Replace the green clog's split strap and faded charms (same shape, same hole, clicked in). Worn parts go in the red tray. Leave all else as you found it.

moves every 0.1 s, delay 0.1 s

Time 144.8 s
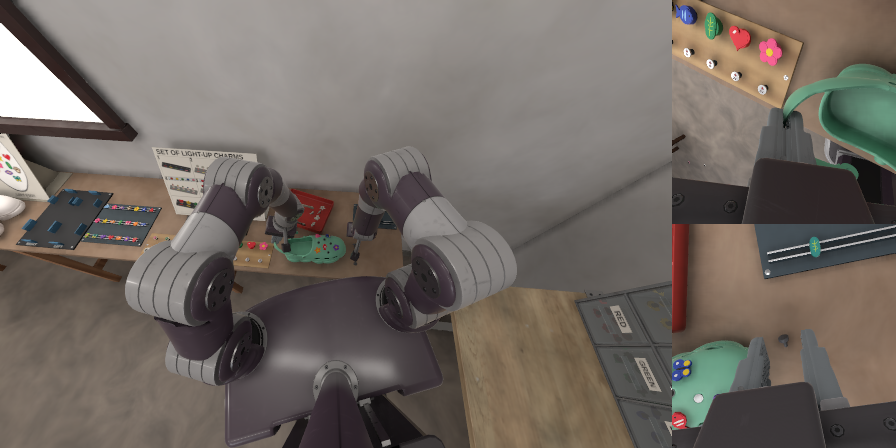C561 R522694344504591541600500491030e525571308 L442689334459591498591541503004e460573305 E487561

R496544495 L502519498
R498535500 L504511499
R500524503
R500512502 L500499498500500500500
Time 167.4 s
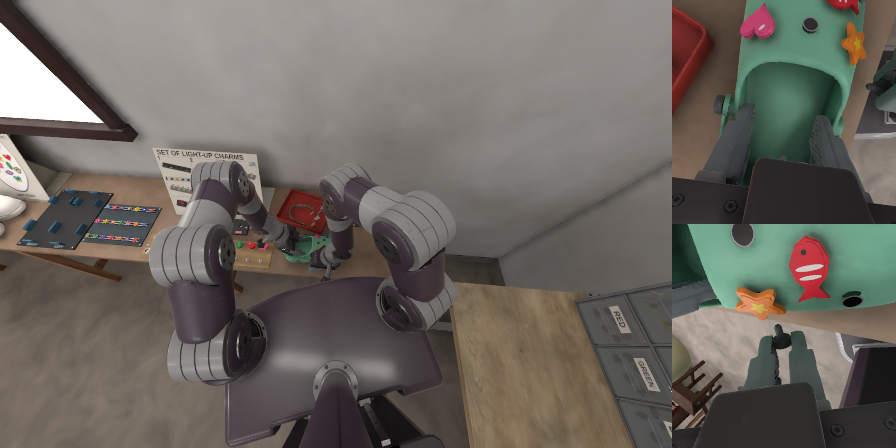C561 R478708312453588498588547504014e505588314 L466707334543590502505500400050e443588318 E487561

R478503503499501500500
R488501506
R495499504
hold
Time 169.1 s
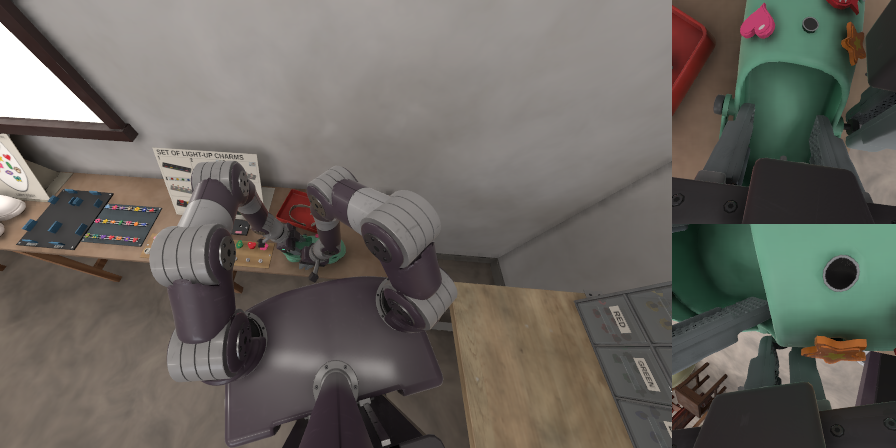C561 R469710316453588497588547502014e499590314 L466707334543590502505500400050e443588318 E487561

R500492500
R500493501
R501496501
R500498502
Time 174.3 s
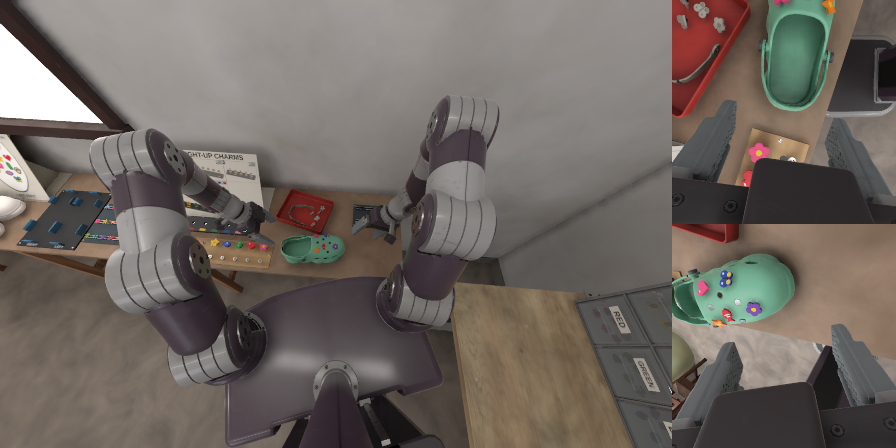C561 R525679335452588498588548502079e550560324 L443675335542591502505500400079e428561305 E487561

R500499499500500499500
hold
hold
hold
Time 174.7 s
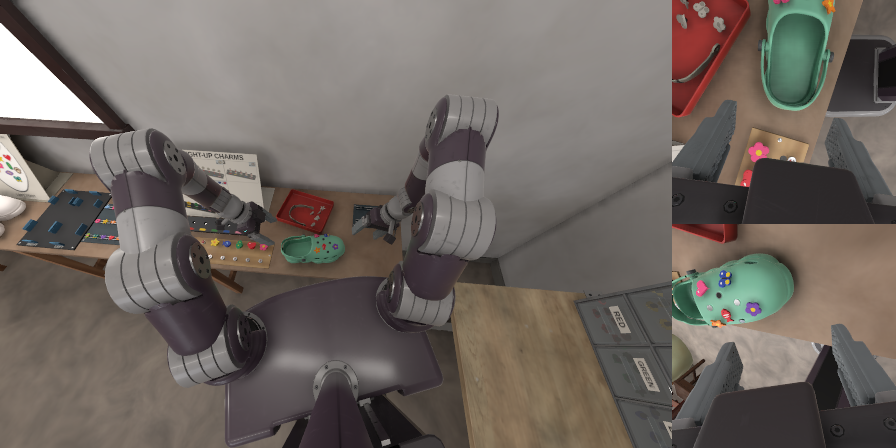C561 R525679335453588497588547502079e550559324 L444675335542591502505500400079e428561305 E487561

hold
hold
hold
hold
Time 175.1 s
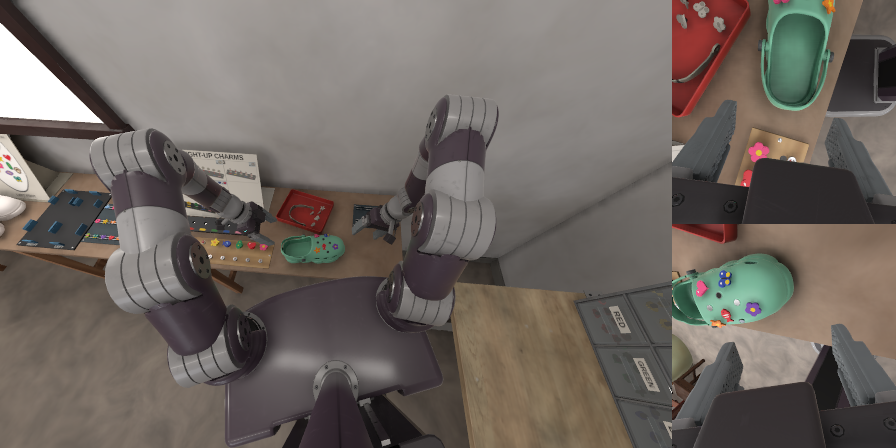C561 R525679335453588497588547502079e550559324 L444675335542591502505500400079e428561305 E487561

hold
hold
hold
hold
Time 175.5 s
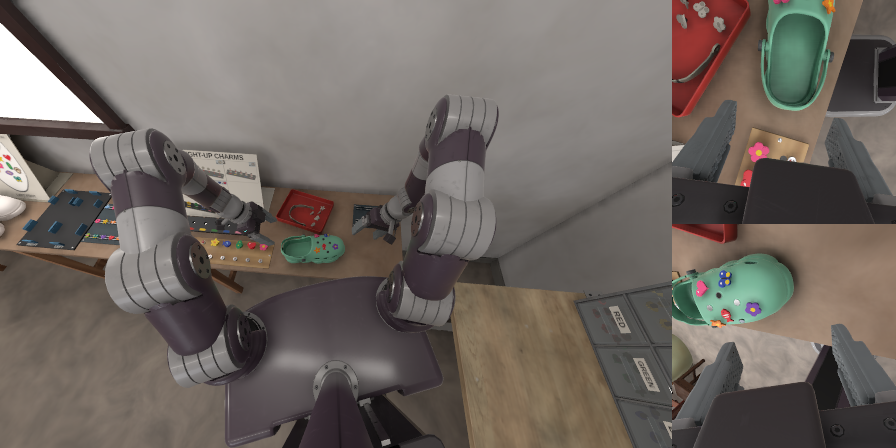C561 R525679335453588497588547502079e550559324 L444675335542591502505500400079e428561305 E487561

done
